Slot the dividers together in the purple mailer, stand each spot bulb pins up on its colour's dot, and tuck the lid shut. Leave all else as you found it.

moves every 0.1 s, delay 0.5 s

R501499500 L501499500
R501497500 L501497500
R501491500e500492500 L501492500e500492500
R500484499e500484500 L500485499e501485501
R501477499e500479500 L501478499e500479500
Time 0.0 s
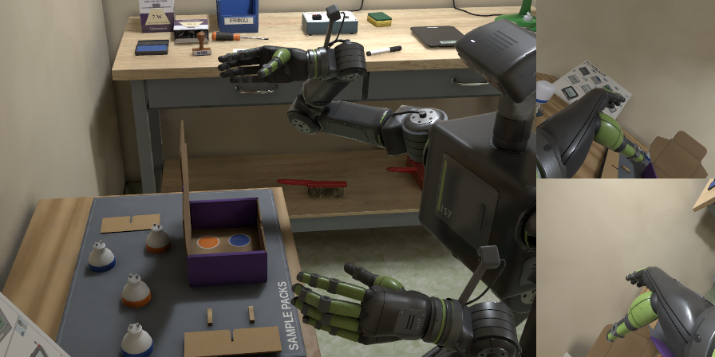C530 R489608549426501433433507574096t515488623i521606624m504606625r487607622l472604602e527659613 L523634422425501566562536570096t515512623i521394624m504394625r487393622l472396602e600714422

R501473500e497476497 L501474500e497476497
R501475500e498478497 L501475500e497477497
R501479499e499481499 L501478500e499480499
R501481499e500481500 L501480499e500481501
R501479500e500480500 L501479499e500480500
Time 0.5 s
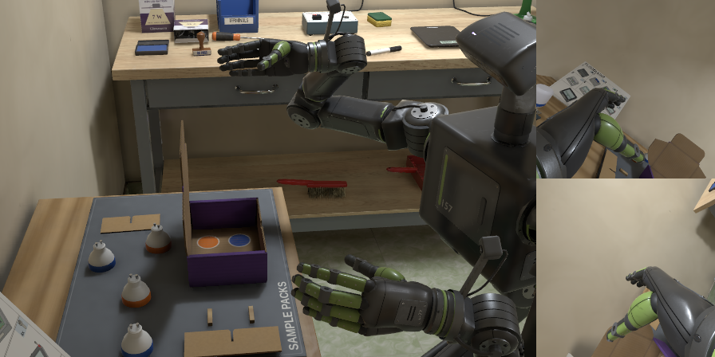C530 R489603549426501433433507574096t515488623i521606624m504606625r487607622l472604602e527656613 L523629422425501566562536570096t515512623i521394624m504394625r487393622l472396602e599711422

R501480500e501481501 L501480500e501481501
R501479500e501480501 L501480500e501480501
R501478500e500479500 L501479500e500479501
R501481500e501481501 L501481500e502481501
R501487499e504485504 L501487500e504485504
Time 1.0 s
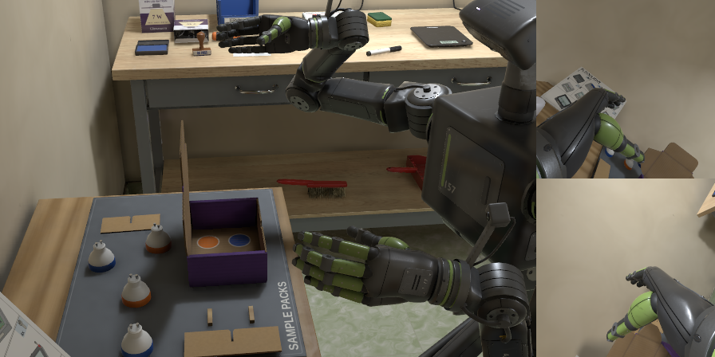C530 R489591549426502433433507574096t515488623i521606624m504606625r487607622l472604602e526644612 L523617422425501566562536570096t515512623i521394624m504394625r487393622l472396602e598699421

R502494499 L501494500
hold
hold
R501498500
hold
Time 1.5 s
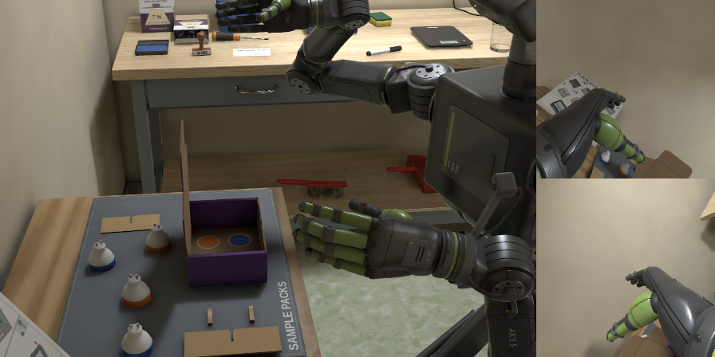C530 R488580549426502433433507574096t515488623i521606624m504606625r487607622l472604602e527632613 L523606422425501566562536570096t515512623i521394624m504394625r487393622l472396602e599687422

B501499501
B505491508
B512479520
B520466532
B526457540
B528454542
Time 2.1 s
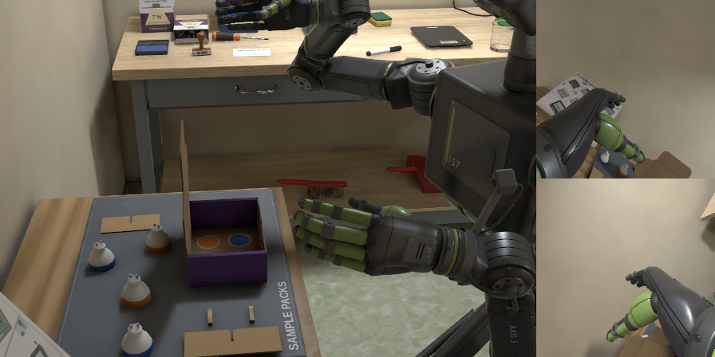C530 R489580549426501433433507574096t515488623i521606624m504606625r487607622l472604602e527631613 L522606422425501566562536570096t515512623i521394624m504394625r487393622l472396602e599686422

B527456541
B523464534
B515476523
B506490510
hold
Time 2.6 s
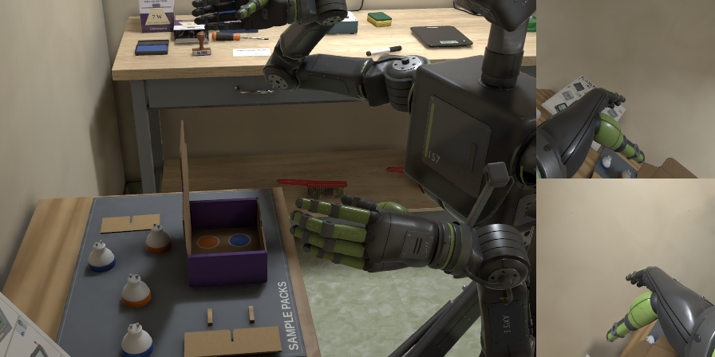C530 R475580547432501427427507568096t515488623i521606624m504606625r487607622l472604602e507631615 L520606423420501559556537575096t515512623i521394624m504394625r487393622l472396602e595686430

hold
hold
hold
hold
hold
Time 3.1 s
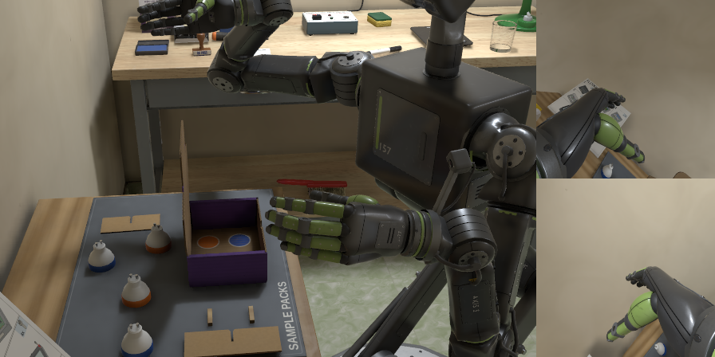C530 R454581543440502420420507560096t515488623i521606624m504606625r487607622l472604602e481631612 L512606425414502550547536580096t515512623i521394624m504394625r487393622l472396602e589686440

hold
hold
hold
Li501500500r500507501l500501500
Li502500500m501500500r500533498l502518507
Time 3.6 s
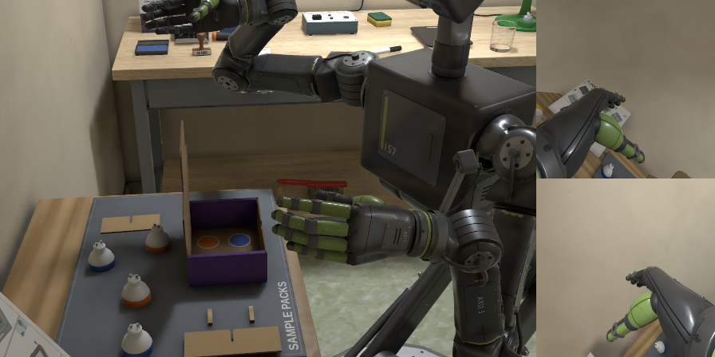C530 R456580543440502420420507560096t515488623i521606624m504606625r487607622l472604602e482631613 L514606424414501551548536580096t515512623i521394624m504394625r487393622l472396602e589686439

Lm502500500r502561474l505549500
Li502500500r502555453l507562474
Lr504531452l505544455
Lr502507473l503515461
Ll501500480
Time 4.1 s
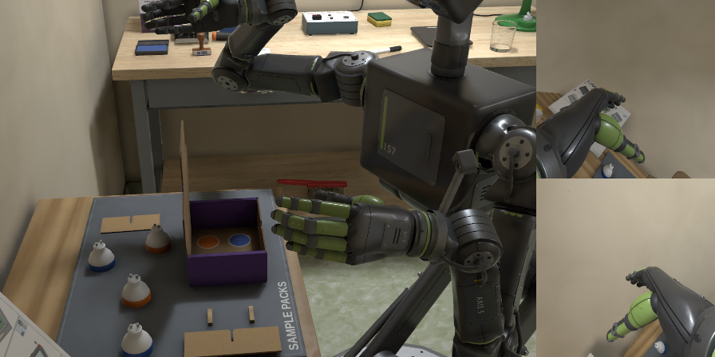C530 R456580543440501420420507560096t515488623i521606624m504606625r487607622l472604602e482631613 L514606424414501551547536580096t515512623i521394624m504394625r487395622l472396602e589686439

Lr500500495
Lr500499495l501500496
Ri501500500r500494501l500499500 Ll500500498
Ri502500500m501500500r500467498l502482507
Rm502500500r502438474l505451500
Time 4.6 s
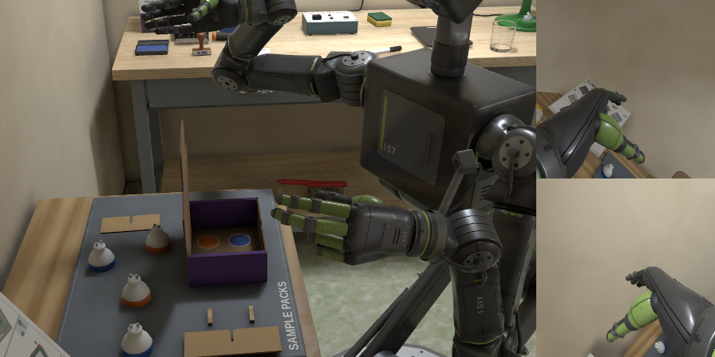C530 R456580543440501420420507560096t515488623i521606624m504606625r487607622l472604602e482631613 L514606424414501551548536580096t515512623i524395624m506394625r490460572l478462567e589686439

Ri502500500m502500500r502445453l507438474
Rr503469452l505456455
Rl503484459
Rr500499491l500499480
Rr501500497
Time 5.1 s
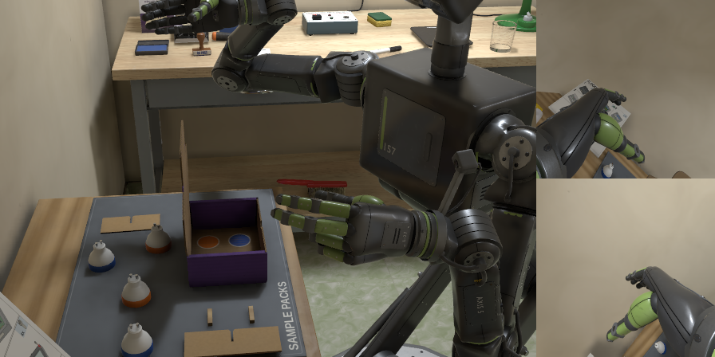C530 R456580543440501420420507560096t515488623i522605624m504606625r487596623l472600604e482631613 L514606424414501551548536580096t515512623i524395624m506394625r490459566l479461560e589686439

R498501499502498501500t500510501i500486501m500489500r500501496l500501497 L499499504497501500500t500490501i500514501m500511500
R493506498507494503500t500512501i500485501m500488500r500501496 L496499510491502499500t500488501i500515501m500512500
R487512496513490506500t500513501i500487500m500488500 L492498518484504497500t500487501i500513500m500512500
R482517491519486509500t500510500i500496500m500490500l501500500 L490496525477506495500t500488500i500511500m500512500
R478521487523485510500t500506500i500497500m500495500 L490494529473507494500t500487500i500512500m500512500
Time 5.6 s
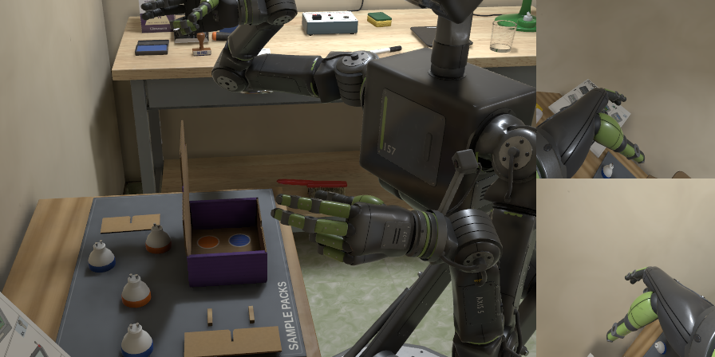C530 R456580543440501420420507560096t515488623i524605624m506606625r490539570l478538562e482631613 L514606424414501551548536580096t515512623i524395624m506394625r490459566l479461560e589686439

R476525485524486511500t500504500m500496500 L490495529472507493500t500488500i500512500m500512500
R476529484524486512500t500508500i500495500m500497500r500500499e516494517 L490495528472507493500t500489500i500512500m500512500
R476531485524486512500t500501500i500499500m500498500r500500499 L491495528472507494500t500490500i500512500m500512500
R477533486523486513500r500499500 L491495529472507496500t500490500i500511500m500512500e485472484
R479536487523486514500r500500501 L491496530472507497500t500490500i500506500m501507500e482472488
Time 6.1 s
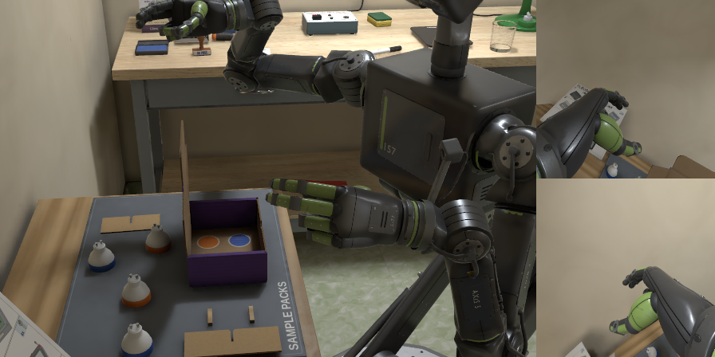C530 R451585540451513414413490548074t515502624i524589625m506592625r490540566l478539559e489635624 L510606432417517553554551567072t515497624i524412625m506409625r490459566l479461560e590683434

R481538489522485514500i500501500 L491496529472507498500t500492500i500503500m500505500
R482538490521484513500 L491496529472508499500t500496500m500504500
R484537491520484513500 L491496529472508500500i500502499m500502499
R487537492520483513500 L492497529473509501500t501490497i499506498m500506498r500500498l500500498
R488537493520482512500 L493497529473509501500t500499500i500499500m500501500r499500500l501500500
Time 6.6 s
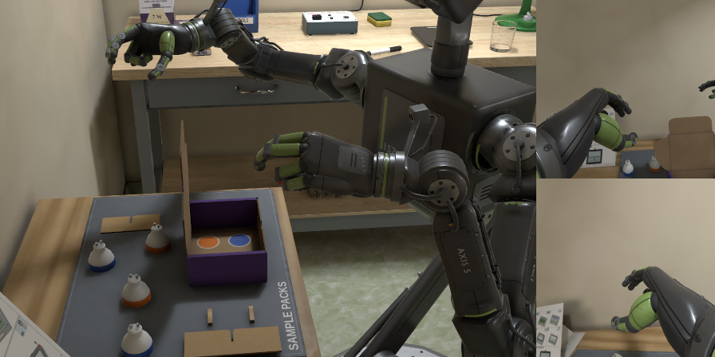C530 R438603532469543415410457511064t515508624i524586625m506587625r490540566l479539559e497633632 L505605447427553544567570526035t515480624i524432626m506428625r490459566l479461560e585667422

R489537494520480511500 L493497530473510502500i500498501r500500501l500500501
R490537494520479510500 L492497530473511503500m500498501l500500501
R492536494520478509500 L491498531473511503500
R494535494520478508500 L491498532474511502500
R495532494520478507500 L492498533474511502500
